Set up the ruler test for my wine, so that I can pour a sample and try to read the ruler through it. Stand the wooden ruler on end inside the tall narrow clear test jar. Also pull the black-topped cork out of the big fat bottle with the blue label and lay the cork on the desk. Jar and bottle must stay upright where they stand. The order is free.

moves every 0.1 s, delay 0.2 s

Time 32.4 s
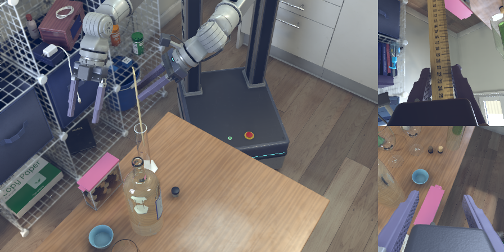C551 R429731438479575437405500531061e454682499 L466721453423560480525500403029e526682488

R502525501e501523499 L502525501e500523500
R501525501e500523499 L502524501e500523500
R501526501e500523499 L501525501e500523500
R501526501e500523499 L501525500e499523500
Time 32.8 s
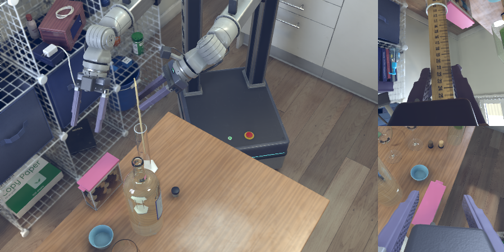C551 R429739438479575437405500531061e454692499 L466730453423560480525500403029e526692488

R501525501e500523499 L501525500e499523500
R501525500e500523499 L501524501e500523500
R501525500e500523499 L501525501e500523500
R501525500e501523499 L501524501e500523500
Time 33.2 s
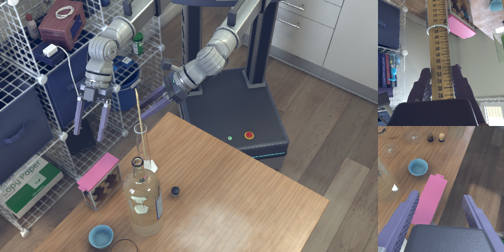C551 R429749438479575437405500531061e454702499 L466740453423560480525500403029e526702488

R501522501e501523501 L501521500e501523500
R501517501e502521503 L501516500e503521501
R501509501e501513502 L502509501e502513501
hold
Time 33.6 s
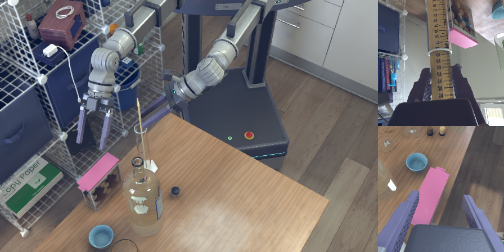C551 R429759438479573435405500531061e454712500 L466750453422559480525500403029e527712488

L501498501
hold
R501499501
hold
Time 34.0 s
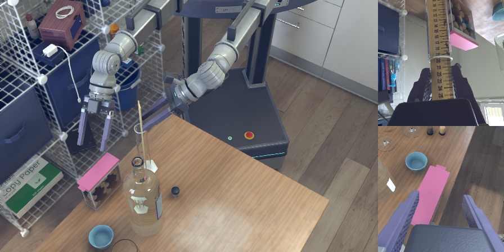C551 R429759438479573435405500531061e455713500 L466750453422559480525500403029e527713488

L501499501500500500539
hold
hold
hold
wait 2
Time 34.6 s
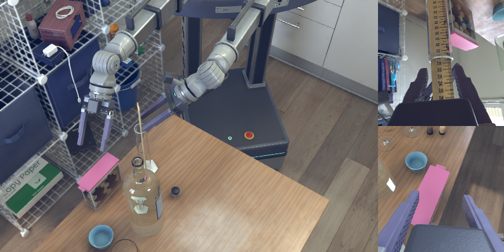C551 R429759438479573435405500531061e454713500 L466750453422559480525500403046e527713488

hold
hold
hold
hold
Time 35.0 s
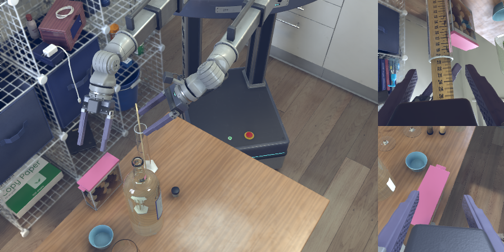C551 R429759438479573435405500531061e454713500 L466750453422559480525500403068e527713488

hold
hold
hold
L501499500
hold
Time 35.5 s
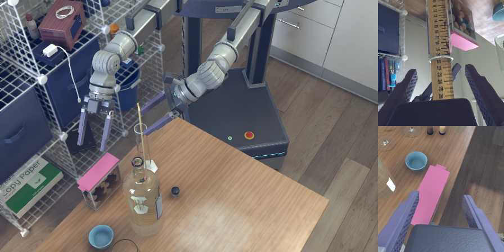C551 R429759438479573435405500531061e454713500 L466750453422559480525500403068e527713488

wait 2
R501497500 L501497500
R501492500e501494499 L501492500e500494500
R501485501e501486499 L501485501e500486500
R501478501e501480500 L501478501e500480501
R501473501e501478501 L501473501e501478501
R501469500e502477503 L501469500e503477501
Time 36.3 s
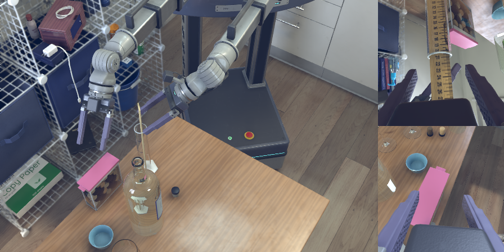C551 R429754438479573435405500531061e455708500 L466745453422559480525500403068e527708488

R501469500e501477503 L501469501e503477501
R501471501e501477501 L502472501e501477501
R501472501e501477500 L501472501e501477500
R501473501e501477500 L501473500e500477500
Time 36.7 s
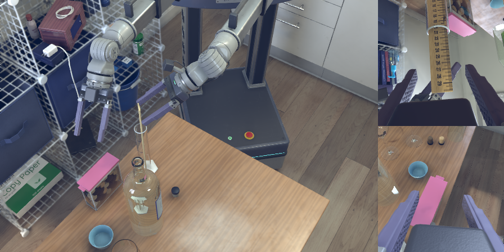C551 R429745438479572434405500531061e455698501 L466736453421557479525500403068e527698488

R501472500e501477500 L501472500e500477500
R501471500e501477500 L501472501e501477500
R501472500e501477500 L501473501e501477501
R501472501e501477500 L501472501e500477500
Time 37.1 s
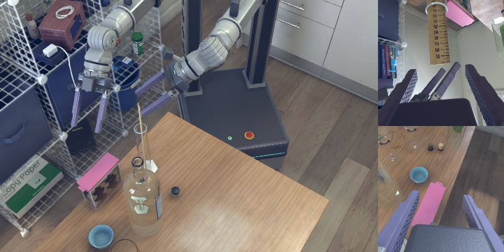C551 R429735438478572434405500531061e455688501 L466726453421557479525500403068e527688488

R501473501e501477500 L501473500e500477500
R501474501e500477500 L501474500e500477500
R501476500e500477498 L501477501e499477500
R501481500e500480497 L501482501e498480500
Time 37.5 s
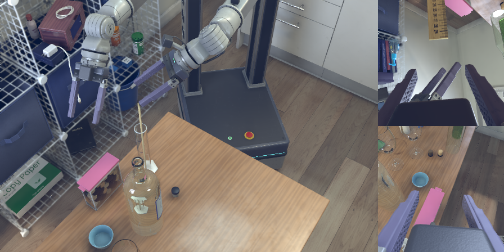C551 R429725438479572434405500531061e455678501 L466716453421557479525500403068e527678488

R501489501e500489498 L501490501e499489500
hold
hold
hold
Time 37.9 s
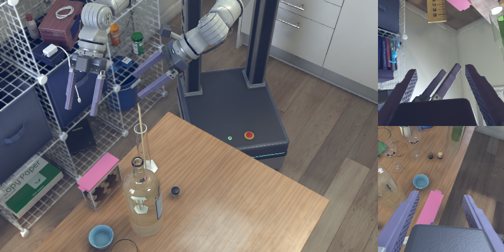C551 R429719438479573435405500531061e455673500 L466710453422559480525500403068e527673488

hold
hold
hold
hold
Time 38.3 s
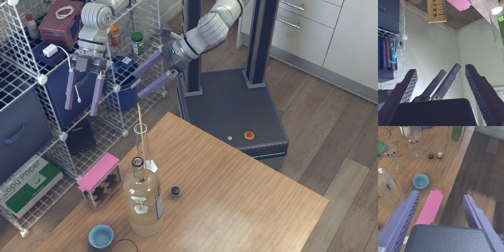C551 R429719438479573435405500531061e455673500 L465710453422559480525500403068e527673488

hold
hold
hold
hold
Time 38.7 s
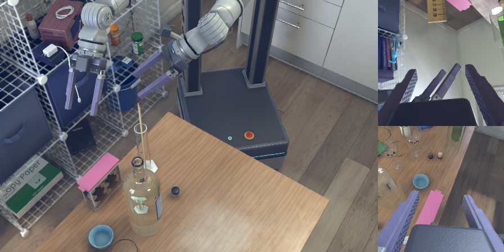C551 R429719438479573435405500531061e454673500 L465710453422559480525500403068e527673488

done
